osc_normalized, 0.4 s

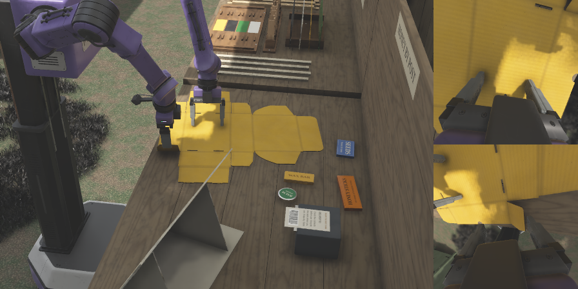R 388 -142 85, -3 29 -96, 12 -95 -29, 90. L 483 46 18, 4 -26 -96, -99 -13 0, 91. Base. Camera 750 -1526 1011, -12 82 -56, 99 15 0

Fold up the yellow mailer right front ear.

[-0.018, 0.124, -0.084, 0.045, 0.003, -0.002, -0.91, 0.000, 0.000, 0.000, 0.000, 0.000, 0.000, -0.94, 0.000, 0.000, 0.000]
